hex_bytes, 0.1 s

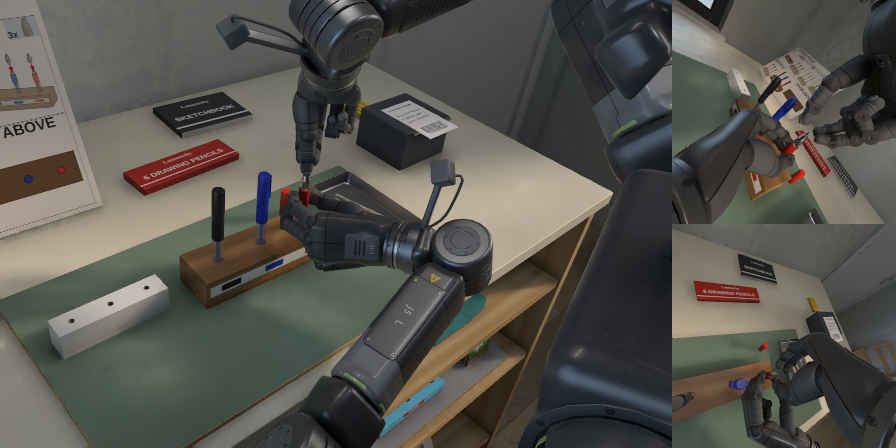R 14 418 685, 1 99 -12, 3 12 99, 17, tips 15 31 124, 24 63 125, 7 63 125, -10 41 60, -22 40 55. L 16 483 685, -48 21 85, 87 0 49, 9, tips 15 -35 125, 24 -59 125, 7 -59 125, -10 -43 56, -22 -42 51. Base. Camera 1376, 7 60 80, 99 -12 0

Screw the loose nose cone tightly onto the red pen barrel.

7F47F67FB880772557D038008008008008008008008008008008008008008008007FE7FF805800800800FFF800800800800800800800800800800800800800800800800800800
